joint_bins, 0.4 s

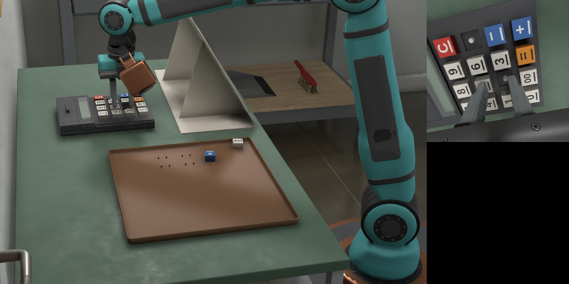R joints 23 10 98 0 72 -116, 692 -270 51, 1 0 -100, -100 -4 -1, 31. Base. Camera 821 1364 791, -19 -86 -46, -98 21 2

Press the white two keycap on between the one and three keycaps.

126 119 122 129 143 134 72 128 128 128
